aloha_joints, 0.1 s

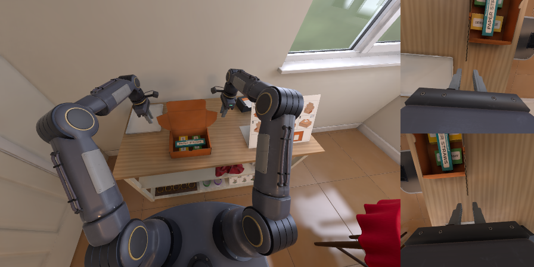R joints -6 48 -9 56 -6 75 -89, 617 -207 193, 0 13 -99, 100 1 0, 24. L joints 3 48 10 57 -21 77 -81, 615 209 193, 0 -13 -99, -100 0 0, 26. Torso joints 471. Base. Head -6 51. Camera 50 -9 729, 62 -7 -78, -11 -99 0
[0.059, 0.838, 0.182, 0.998, -0.366, 1.341, -1.415, 0.24, -0.106, 0.846, -0.163, 0.983, -0.100, 1.318, -1.555, 0.22, 0.471, 0.000, 0.000, 0.000, -0.113, 0.889]

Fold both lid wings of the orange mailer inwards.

[0.029, 0.863, 0.182, 0.975, -0.368, 1.360, -1.395, 0.24, -0.129, 0.868, -0.160, 0.966, -0.097, 1.332, -1.522, 0.22, 0.471, 0.000, 0.000, 0.000, -0.113, 0.889]
